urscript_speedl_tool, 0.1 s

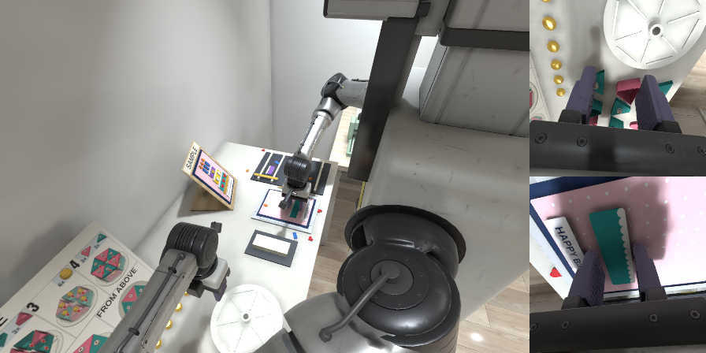R 89 732 654, 0 100 0, -94 0 34, 34. L -147 579 270, 0 100 0, 94 0 -34, 44. Base. Camera 763, -2 67 74, 100 4 0

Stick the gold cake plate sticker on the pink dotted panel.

speedl(in_tool([-0.063, 0.093, -0.062, 0.00, 0.00, 0.85]), a=5) # right
rq_move(185) # right
speedl(in_tool([0.000, 0.000, 0.000, 0.00, 0.00, 0.00]), a=5) # left
rq_move(135) # left
set_base([0.000, 0.000, 0.00])
